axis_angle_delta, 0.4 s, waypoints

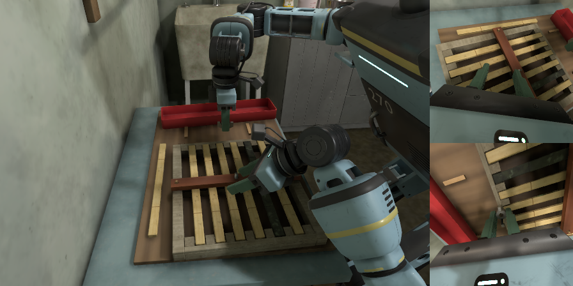R 474 -173 103, -1 -1 -100, 9 100 -1, 20. L 478 64 103, 60 -42 -69, -55 -83 3, 52. Base. Camera 583 540 539, -9 -82 -57, -99 12 -1

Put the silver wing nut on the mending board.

right position: 0.0 -5.5 -0.9; rotation: 0.00 0.00 -1.00 23.3; gripper: 0.0
left position: -1.0 -4.4 0.7; rotation: 0.05 0.04 1.00 23.2
base: 0.0 0.0 0.0
